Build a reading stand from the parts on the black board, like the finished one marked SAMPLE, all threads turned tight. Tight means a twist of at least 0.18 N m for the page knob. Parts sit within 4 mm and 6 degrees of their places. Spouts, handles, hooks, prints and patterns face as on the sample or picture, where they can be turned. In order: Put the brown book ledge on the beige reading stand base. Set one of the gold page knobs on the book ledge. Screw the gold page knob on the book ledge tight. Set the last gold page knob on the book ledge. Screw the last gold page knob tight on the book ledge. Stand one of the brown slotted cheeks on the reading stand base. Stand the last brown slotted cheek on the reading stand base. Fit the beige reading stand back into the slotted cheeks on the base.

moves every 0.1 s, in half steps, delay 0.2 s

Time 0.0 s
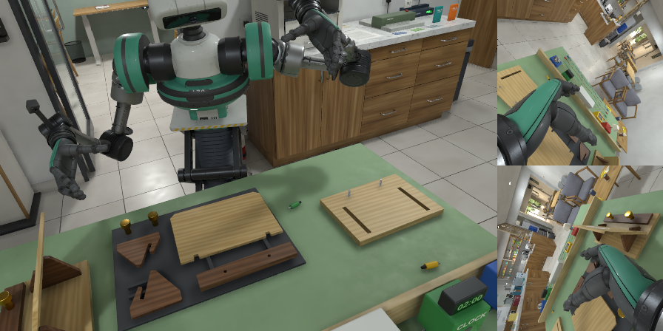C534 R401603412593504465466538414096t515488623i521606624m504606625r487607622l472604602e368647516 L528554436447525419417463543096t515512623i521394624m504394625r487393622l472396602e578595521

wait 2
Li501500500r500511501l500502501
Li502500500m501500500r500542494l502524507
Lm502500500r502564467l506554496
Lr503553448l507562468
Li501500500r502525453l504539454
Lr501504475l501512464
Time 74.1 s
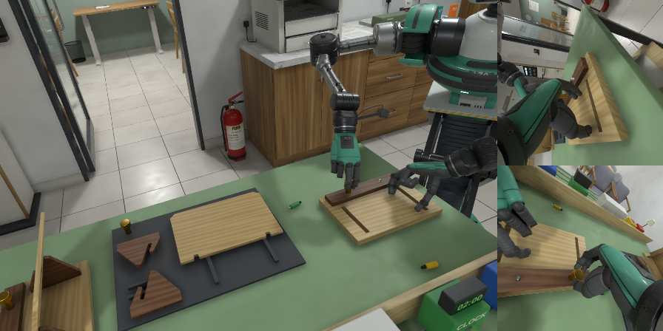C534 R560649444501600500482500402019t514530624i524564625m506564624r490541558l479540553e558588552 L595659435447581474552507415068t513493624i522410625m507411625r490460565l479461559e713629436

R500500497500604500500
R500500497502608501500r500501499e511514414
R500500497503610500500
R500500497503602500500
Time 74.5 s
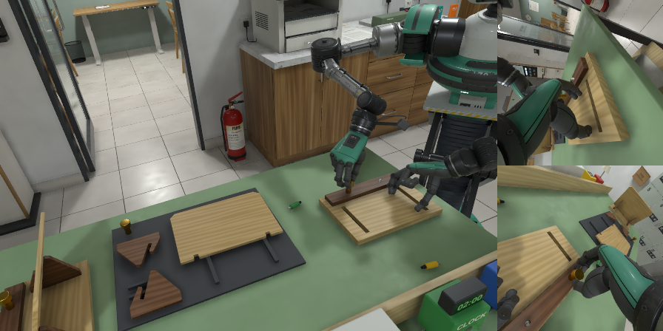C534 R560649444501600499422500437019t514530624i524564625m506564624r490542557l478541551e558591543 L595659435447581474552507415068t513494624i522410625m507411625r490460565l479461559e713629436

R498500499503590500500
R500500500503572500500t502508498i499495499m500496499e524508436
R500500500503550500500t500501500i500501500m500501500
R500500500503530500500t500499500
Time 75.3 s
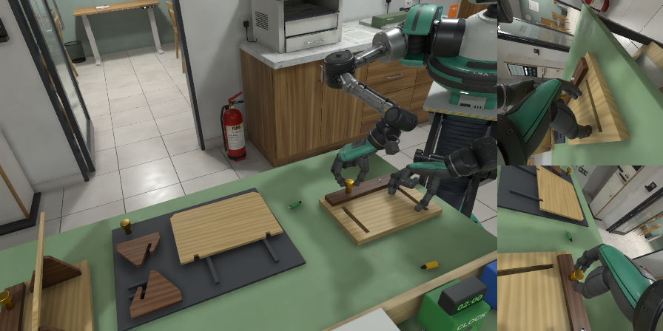C534 R560649444500600499405500530022t514528624i524565625m506565625r490542556l478541551e565595519 L595659435447581474552507415068t513494624i522410625m507411625r490460565l479461559e713630436

Ri500502500m500501500r500499502l500499501
Rt500499500i500502500m500501500r500499504l500499503
R500502500500488500500l501498506
R500502500500470500500m500501500r500499506
R498500499500446500500t501499500r500499505
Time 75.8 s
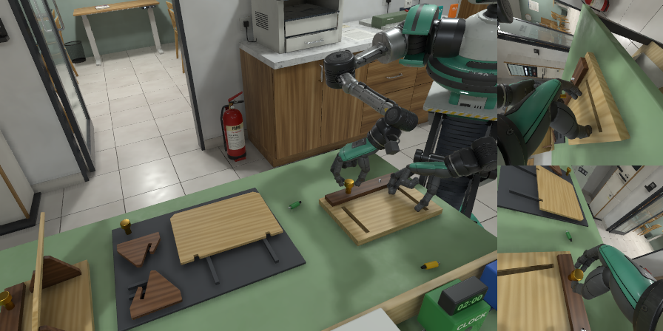C534 R560649444500600499404500529028t514526624i524568625m506568625r490541559l478540553e565595519 L595659435447581474552507415068t513493624i522410625m507411625r490460565l479461559e713630436

R497500500500426500500r500499505l500500502
R497500500500410500500r500500502l500500502e474480578
R499500502500402497500r500500502
R500500500500400497500l500500502
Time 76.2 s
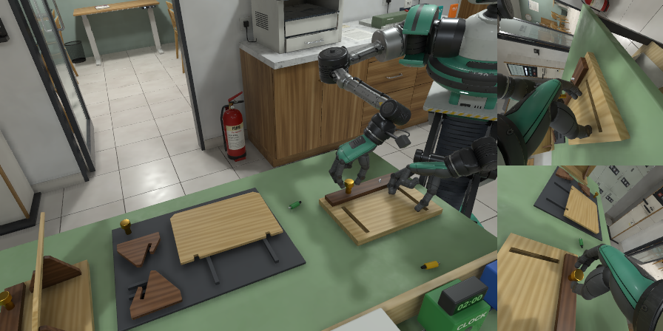C534 R560649444500600500401500486029t515525624i524569625m506569625r490540565l479539557e561594528 L595659435447581474552507415068t513494624i522410625m507411625r490460565l479461559e713630436

R500502500498398499500
R498500499497400500500
R497498500498404499500e497484550
R497500500498408499500
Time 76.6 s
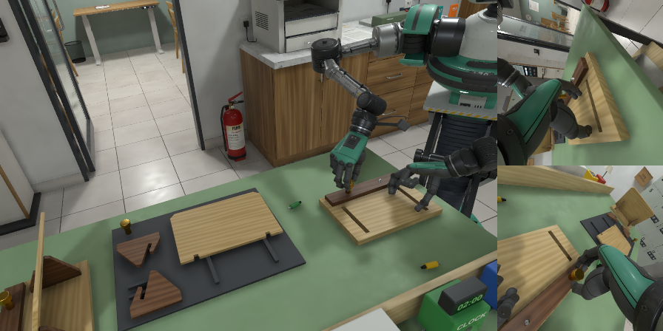C534 R560649444501600500430501429029t515525624i524569625m506569625r490540566l478539559e558590545 L595659435447581474552507415068t513494624i522410625m507411625r490460565l479461559e713629436

R497498497498414499500
R497498497498418499500
R497498497498418499500
R497502497498416499500
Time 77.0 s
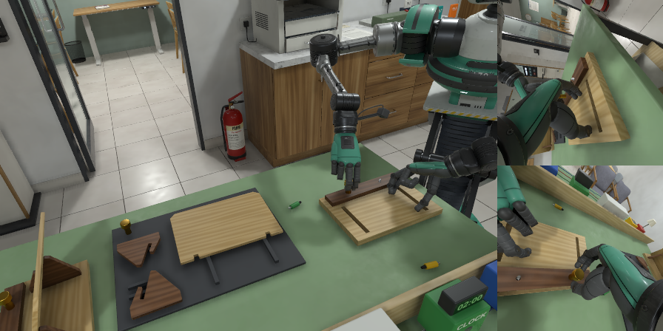C534 R560649444500600500497500400029t515525624i524569625m506569625r490540566l478539560e558588552 L595659435447581474552507415068t513494624i522410625m507411625r490460565l479461559e713630436

R498502499498418499500t500504500i500495500m500496500
R500500497498422499500t500509500i500489500m500491500
R500500497500432500500t500503500i499498500m500499500e506506447
R500500500500450500500t501513496i499494498m500496498r500500498l501500498
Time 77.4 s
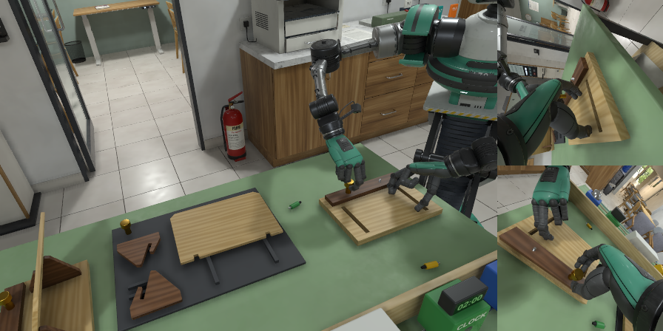C534 R560649444501600499554499416025t515526624i524567625m506567625r490540566l478539560e558591546 L595659435447581474552507415068t513494624i522410625m507411625r490460565l479461559e713630436

R500500500500470500500t502528489i497489495m500491495r500500497
R498500499t504537483i497482493m499484493l501500497
R498500499502506501500t503534484m499484493r500500497l501500497
R498500499502526501500t503535484i498480493m499482493r500500497
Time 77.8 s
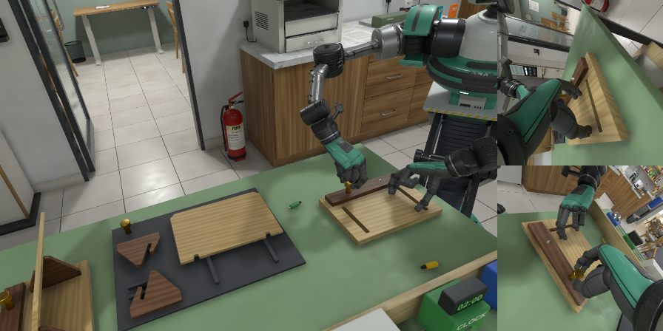C534 R560649444501600499577499437019t516531623i523564625m506564624r490540564l479539558e559593537 L595659435447581474552507415068t513494624i522410625m507411625r490460565l479461559e713630436

R498500499500546500500r500500497l500500498
R500500500500566500500t503535483r500500497l500500498
R500500500500578500500m501484492l500500498
R500500500500582500500r500501497l500501498
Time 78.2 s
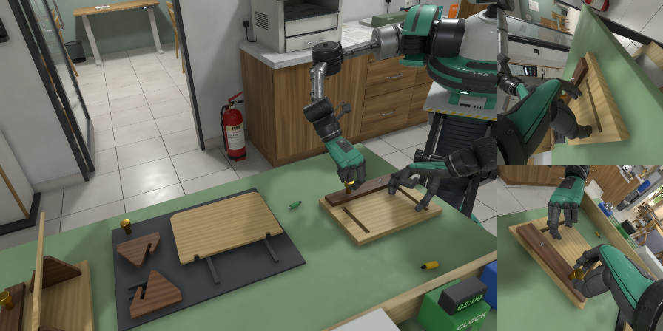C534 R560649444501600500560499420017t515531623i525563625m504563624r490540561l479539555e558592541 L595659435447581474552507415068t513494624i522410625m507411625r490460565l479461559e713630436

R500500500500582500500e498478533
R500500500500582500500
R501502498500584500500r499501498l500501499e500502506
R498500499501588498500
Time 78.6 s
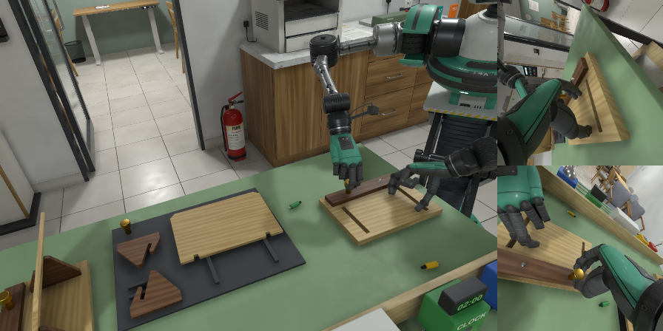C534 R560649444500600500505500400017t513532623i526563625m505564625r490541558l479540553e558589551 L595659435447581474552507415068t513494624i522410625m507411625r490460565l479461559e713630436

R498500499500590500500t509535483m500482491r500501499l500501499
R497500497500582500500
R497500497500570500500t511535483i495483493r500502499l500501499
R497500497500552500500
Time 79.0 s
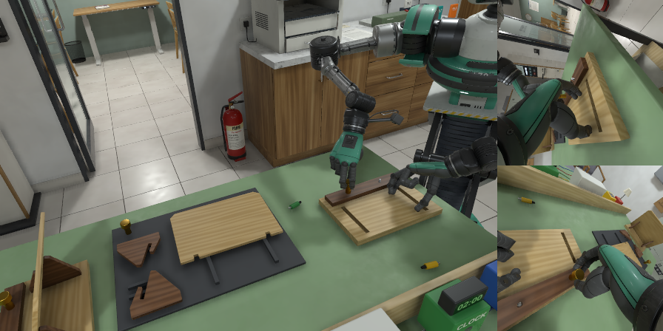C534 R560649444501600499446500416016t510532623i526561625m506565625r490541556l478541552e558590550 L595659435447581474552507415068t512493624i521410625m507411625r490460565l479461559e713630436

R497500500502534501500t513536483m498481491
R497500500502518501500
Rt516536483
R497500500501502498500
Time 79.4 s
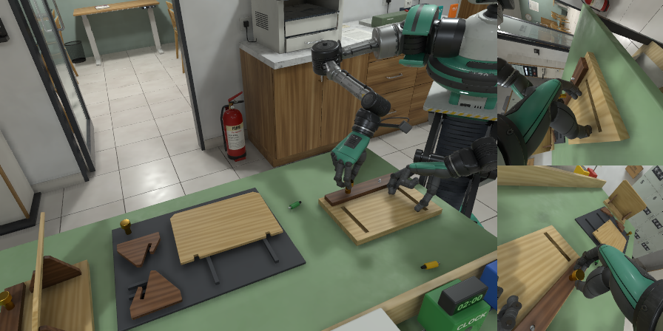C534 R560649444500600499422499438016t508532623i524561625m506565625r490543556l478542551e558592543 L595659435447581474552507415068t512493624i521409625m507411625r490460565l479461559e713630436

Rt517536482
hold
R498500499500502500500t518536482
R497500497500512500500
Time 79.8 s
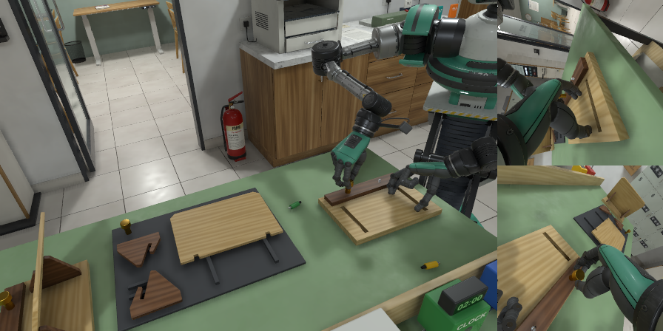C534 R560649444500600499421500439016t508532623i524561625m505564624r490543556l478542551e558592542 L595659435447581474552507415068t512493624i521409625m507411625r490460565l479461559e713630436

R497500497501522498500
R497500497501534498500t519537481
R498500499500542500500e506500463
R498500499500544500500
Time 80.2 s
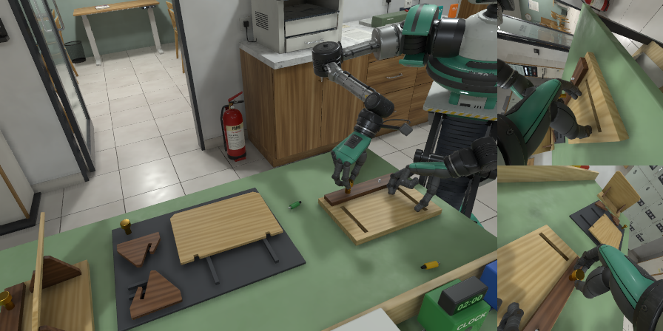C534 R560649444500600499417500445016t509532623i524561625m505564624r490543556l478542551e559592541 L595659435447581474552507415068t512494624i521409625m507411625r490460565l479461559e713630436

R498500499501540498500t520537481i496482492
R498500499501530498500
R498500499500520500500
R498500499500512500500
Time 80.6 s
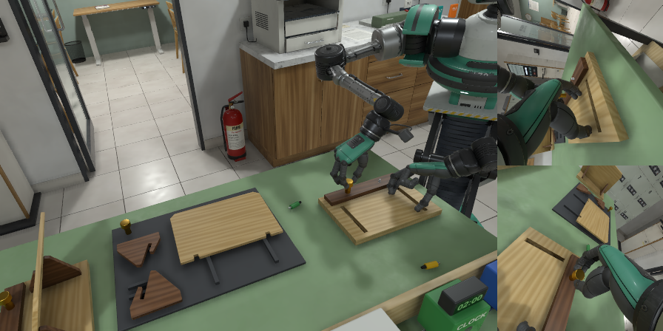C534 R560649444501600499404500473016t511531623i524561625m505564624r490543556l478542551e560593534 L595659435447581474552507415069t512494624i521409625m507411625r490460565l479461559e713630436

hold
hold
R497500500t511535482m501480491
R504498501501502498500t492515493i498486495m501484493
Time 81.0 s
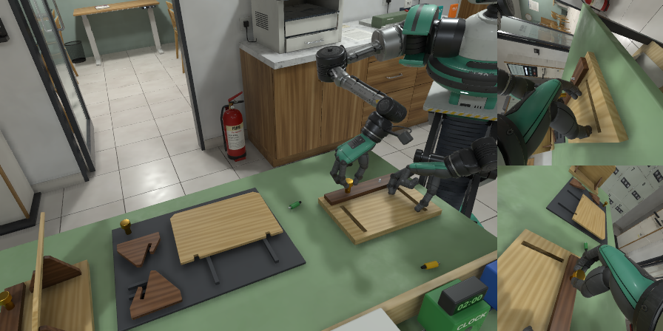C534 R560649443500600499402500479015t518532623i524560624m504565624r490543556l478542551e560594532 L595659435447581474552507415069t512494624i521409625m507411625r490460565l479461559e713630436

R508498499501508498500i499485495m500486494
R508498497501514498500m499487494
R508500497501522498500t491512494m499487494
R508500497500528500500t490509496i499488495m500489495
